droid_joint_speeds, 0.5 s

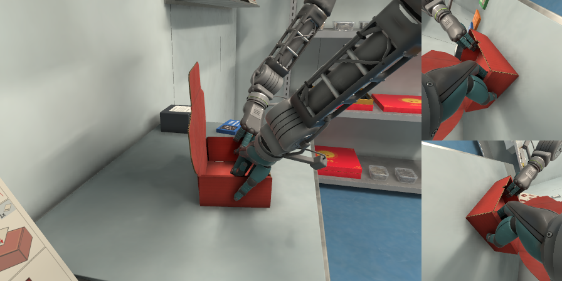R joints -57 9 -10 93 -96 24 16, 44 -134 895, 48 -5 -88, 1 100 -5, 7, tips 15 39 122, 23 61 123, 7 60 122, -10 44 56. L joints -50 17 -26 93 64 -9 -136, 58 102 892, 48 9 -87, 0 100 10, 3, tips 14 -39 123, 23 -57 123, 6 -57 122, -10 -44 55. Torso joints 708. Base. Camera 106 733 1254, 2 -94 -35, -100 -2 0

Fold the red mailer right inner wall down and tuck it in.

[0.00, 0.00, 0.00, -0.01, 0.01, 0.00, -0.01, 1.00, 0.000, 0.008, -0.003, 0.000, -0.006, 0.000, 0.000, -0.005, -0.001, 0.000, 0.000, -0.002, 0.00, 0.00, -0.01, 0.00, 0.01, 0.00, 0.00, 1.00, 0.000, 0.000, 0.000, 0.000, 0.000, 0.000, 0.000, 0.000, 0.000, 0.000, 0.000, 0.000, 0.001, 0.000, 0.000, 0.000]
